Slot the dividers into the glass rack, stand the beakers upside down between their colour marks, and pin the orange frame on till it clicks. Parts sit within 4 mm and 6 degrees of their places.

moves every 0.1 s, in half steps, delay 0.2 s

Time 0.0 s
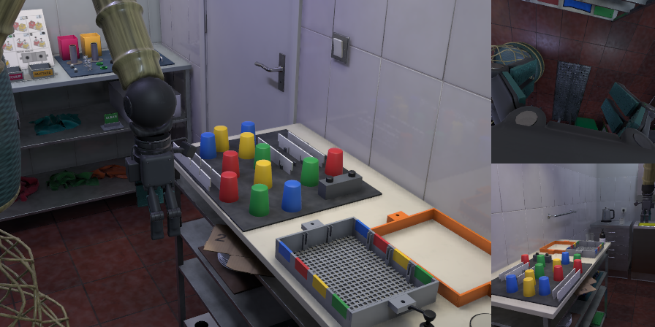C526 R454641487501600500535500406112e404500559

hold
B505500498
B516500494
B531500489
B544499484
B551499481
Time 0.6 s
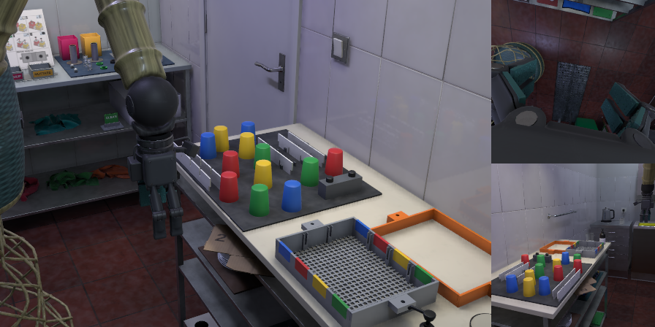C526 R460640487501600500533500406112e411500559

R502500500 B553499481
B551499482
B543499485
B530500490
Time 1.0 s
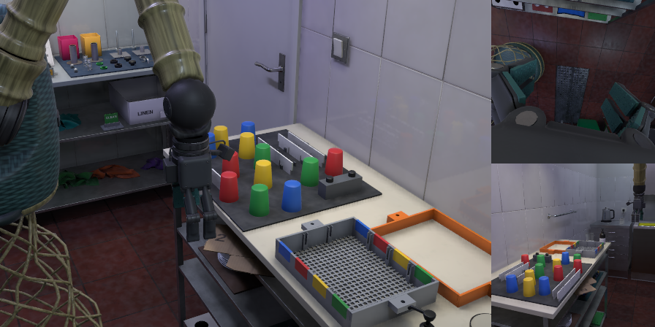C526 R474641485501600500528500404112e430500560

B515500496
hold
hold
hold
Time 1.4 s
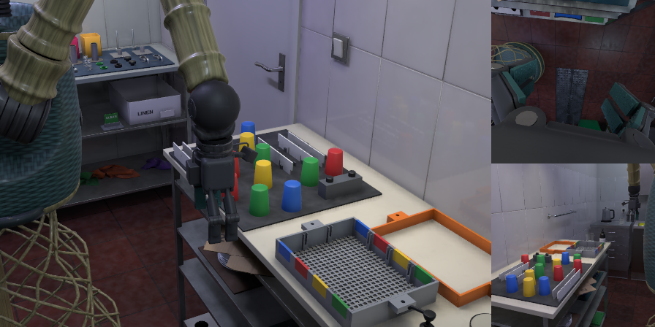C526 R480641484501600500526500403112e437500561

hold
hold
hold
hold
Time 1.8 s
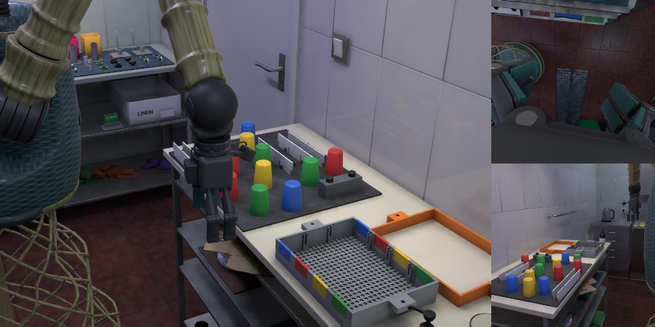C526 R480641484501600500526500403112e437500561

hold
hold
hold
R500500506
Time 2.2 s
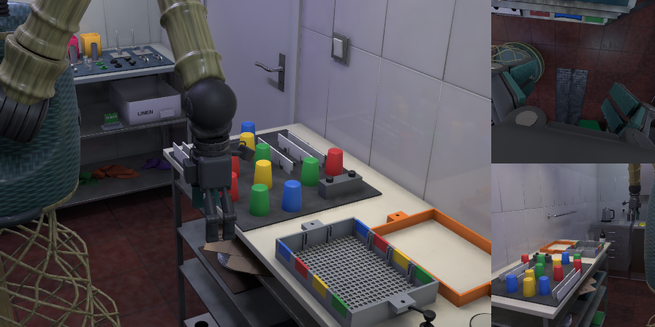C526 R480641484501600500526500403112e437500561

R503504514502498502500
R507510524504496504500e502502498
R509514534504496506500e502502496
R510518542506494508500e504502498
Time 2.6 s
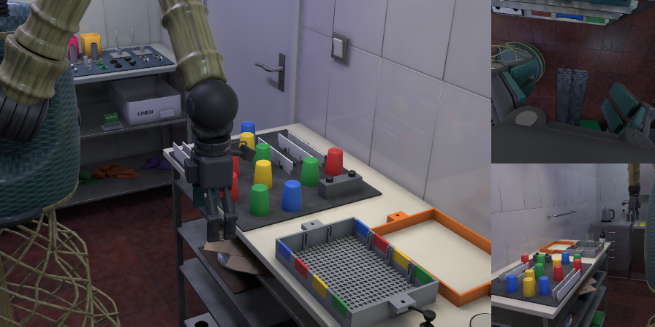C526 R481642488499600502528502404112e437500561

R510520554506492510500e506502496
R513524566509490512500e506502496
R513524574509490514500e508504496
R509526582509488514500e508504496
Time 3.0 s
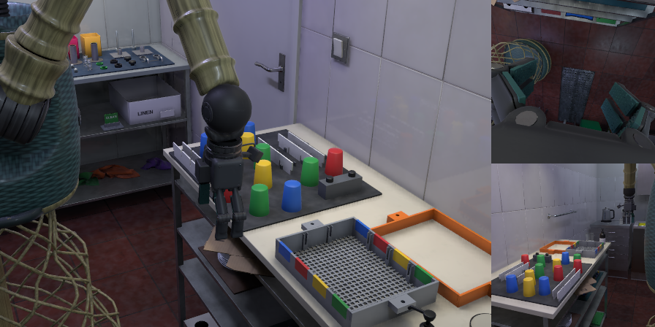C526 R484647501490599507533510406112e439501561

R508526590509486516500e508504496
R506524596509486518500e508506494
R504522602509484518500e508506494
R500520606507482518500e508504494
